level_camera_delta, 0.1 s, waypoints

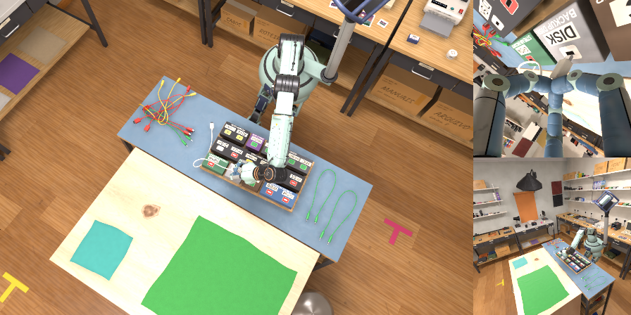R 17 1528 558, -64 71 29, -13 27 -95, 0, tips 0 -7 133, 7 3 130, -5 8 134. Base. Camera 1626, 2 92 38, 100 -2 0

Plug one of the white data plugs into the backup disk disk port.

R501499501500500500499t500510492i492496494m511488489 B500500500
